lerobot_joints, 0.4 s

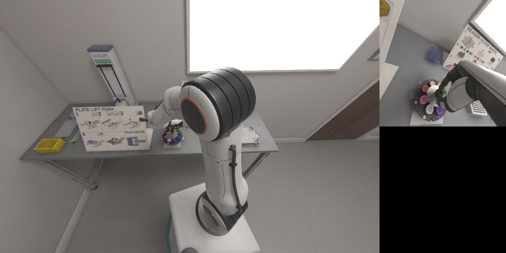R joints -21 12 127 -72 42 96, 567 81 92, 0 -1 -100, 80 -60 1, 10, tips 17 44 177, 26 87 179, 10 63 99, -14 59 88, -30 57 79. Torso joints 503. Base. Camera 15 133 767, 62 -20 -76, -31 -95 0
{"j1.pos": -20.7, "j2.pos": 11.6, "j3.pos": 126.6, "j4.pos": -71.9, "j5.pos": 42.1, "j6.pos": 95.7, "grip.pos": 8, "thumb_x.pos": 17.4, "thumb_y.pos": 43.8, "thumb_z.pos": 177.4, "index_x.pos": 25.7, "index_y.pos": 87.4, "index_z.pos": 178.5, "middle_x.pos": 9.7, "middle_y.pos": 63.4, "middle_z.pos": 98.6, "ring_x.pos": -13.6, "ring_y.pos": 58.9, "ring_z.pos": 87.8, "little_x.pos": -30.1, "little_y.pos": 57.0, "little_z.pos": 79.4, "t1.pos": 503.3, "forward.pos": 0.0, "left.pos": 0.0, "turn_left.pos": 0.0}

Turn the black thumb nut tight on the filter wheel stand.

{"j1.pos": -20.8, "j2.pos": 11.6, "j3.pos": 126.6, "j4.pos": -71.8, "j5.pos": 42.2, "j6.pos": 95.6, "grip.pos": 12, "thumb_x.pos": 21.3, "thumb_y.pos": 39.2, "thumb_z.pos": 177.5, "index_x.pos": 23.2, "index_y.pos": 92.1, "index_z.pos": 178.7, "middle_x.pos": 9.7, "middle_y.pos": 63.4, "middle_z.pos": 97.8, "ring_x.pos": -13.6, "ring_y.pos": 58.9, "ring_z.pos": 87.7, "little_x.pos": -29.6, "little_y.pos": 57.0, "little_z.pos": 79.6, "t1.pos": 503.3, "forward.pos": -0.1, "left.pos": -0.1, "turn_left.pos": 0.0}
